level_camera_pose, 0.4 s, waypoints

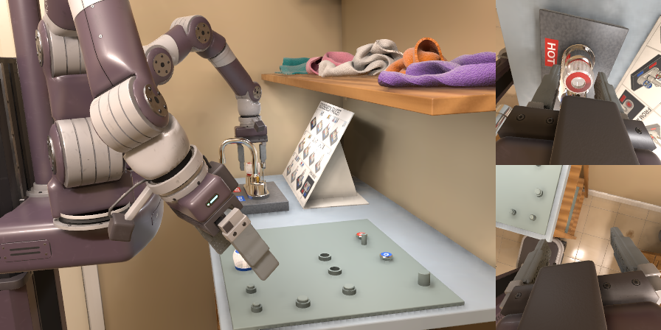R -21 236 580, 47 83 29, 53 -1 -85, 94. L -3 319 1479, 0 100 0, 99 0 13, 55. Base. Camera 423, -1 21 98, 100 6 0
R495559395547583529553499415094 L499580620500600500599500513055 B500500500

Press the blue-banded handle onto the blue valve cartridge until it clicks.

L499576620500600500599500513060
